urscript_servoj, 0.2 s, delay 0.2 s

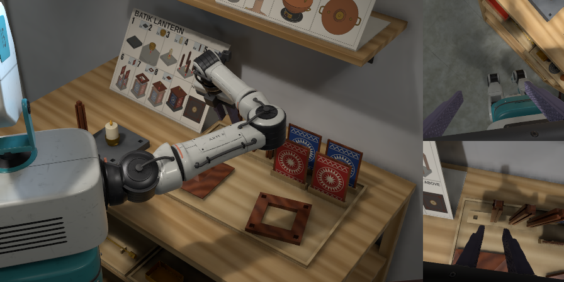R joints 121 80 -120 97 -108 80 -111, 480 -565 965, 27 -32 -91, -78 -63 -1, 38. L joints 150 32 -100 106 -35 99 -107, 284 112 1211, 0 0 -100, 0 -100 0, 128. Torso joints 346. Base. Camera -885 -145 1991, 76 -21 -61, -25 -97 1
servoj([2.1068, 1.3939, -2.0935, 1.6903, -1.8806, 1.3931, -1.9445]) # right
rq_move(180) # right
servoj([2.6217, 0.5629, -1.7464, 1.8419, -0.6138, 1.7292, -1.8636]) # left
rq_move(0) # left
set_torso([0.346])
set_base([0.000, 0.000, 0.0000])

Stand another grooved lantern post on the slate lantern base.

servoj([2.0963, 1.3887, -2.0935, 1.6639, -1.8808, 1.3744, -1.9632]) # right
servoj([2.6219, 0.5618, -1.7465, 1.8414, -0.6140, 1.7294, -1.8635]) # left
set_base([0.000, 0.000, -0.0003])
